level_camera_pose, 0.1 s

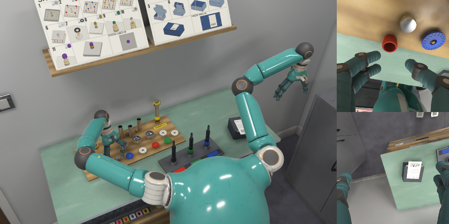R 568 970 1204, 0 100 0, -97 0 -26, 126, tips 0 -75 146, 12 74 147, -12 74 147. L -272 1299 1104, 27 91 -31, 74 1 67, 37, tips 0 28 146, 12 -27 147, -12 -26 147. Base. Camera 1376, -1 67 74, 100 1 0
R642743551500600500403500474126t500500500i500500500m500500500 L432825526527591469574501567037t500500500i500500500m500500500 B500500500

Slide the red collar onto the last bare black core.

L431827525527591469575500566038t500499500m500501500
